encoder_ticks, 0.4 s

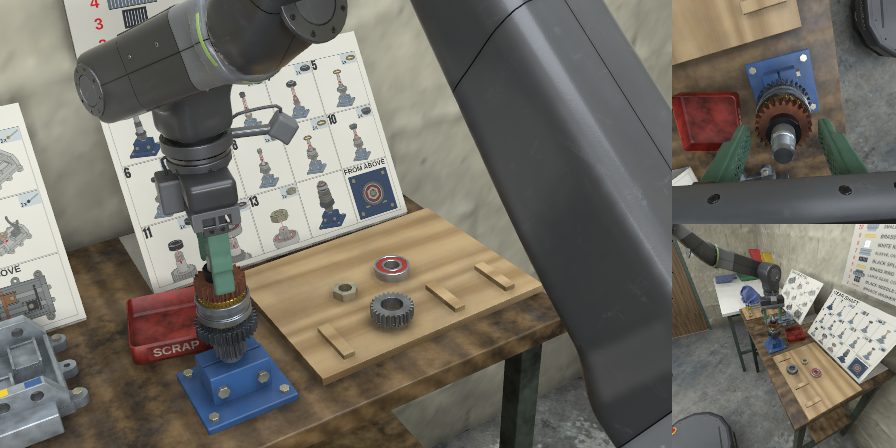R joints -14 51 61 0 68 -65, 677 87 175, 0 0 -100, -98 19 0, 62. Torso joints 512. Camera 4 316 614, 76 -42 -50, -52 -85 -6
1889,2629,2743,2048,2818,1311,62,512

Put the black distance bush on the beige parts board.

1890,2630,2743,2048,2819,1309,22,512
